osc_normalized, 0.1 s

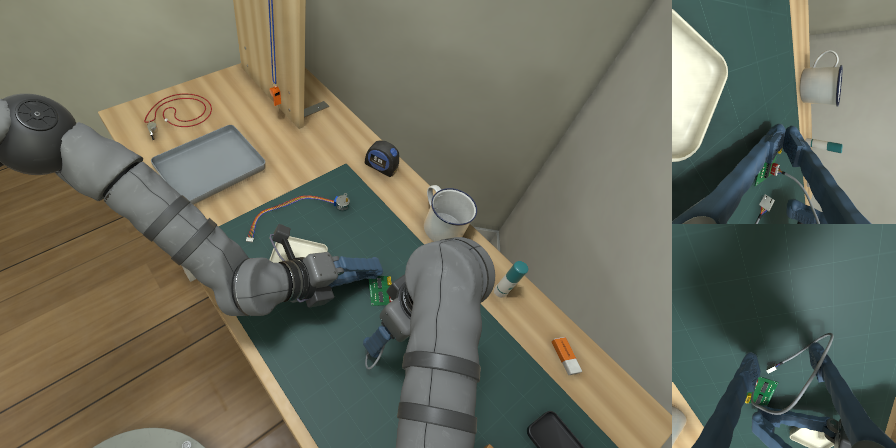R 593 -262 826, 3 13 -99, -97 23 0, 64. L 675 -163 813, 83 -37 -42, 29 -36 89, 0. Camera 304 -325 1496, 48 33 -81, 64 -76 7

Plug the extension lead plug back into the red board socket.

[0.000, 0.000, -0.003, 0.000, 0.000, 0.000, -0.03, 0.000, 0.000, -0.008, 0.000, 0.000, 0.000, 1.00]
